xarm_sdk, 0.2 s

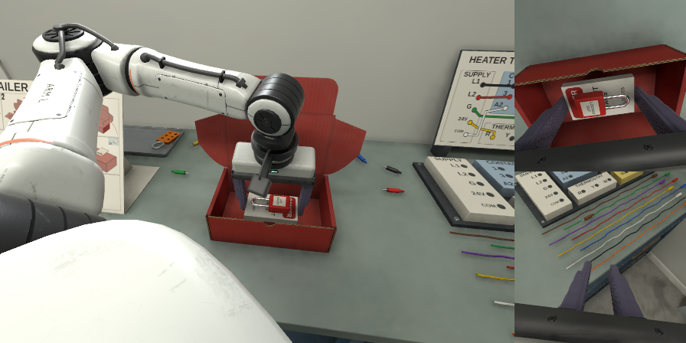R 515 -130 185, 63 0 -78, 0 -100 0, 30. L 369 331 71, 18 18 -97, -70 71 1, 109. Base. Head 52 38. Camera 123 68 442, 49 62 -62, 79 -62 0
right.set_servo_cartesian([514.8, -130.4, 184.8, 180.0, -39.2, -0.1])
right.set_gripper_position(201)
left.set_servo_cartesian([368.9, 330.7, 71.2, 179.7, 14.8, -135.6])
left.set_gripper_position(725)
base.move(0.0, 0.0, 0.0)
head.move(51.9, 37.9)

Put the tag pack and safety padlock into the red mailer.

right.set_servo_cartesian([514.6, -130.3, 184.4, 179.9, -39.2, -0.1])
left.set_servo_cartesian([368.0, 331.5, 35.4, 179.9, 14.9, -135.6])
left.set_gripper_position(660)
base.move(-0.2, 0.0, 0.0)
head.move(51.8, 38.0)
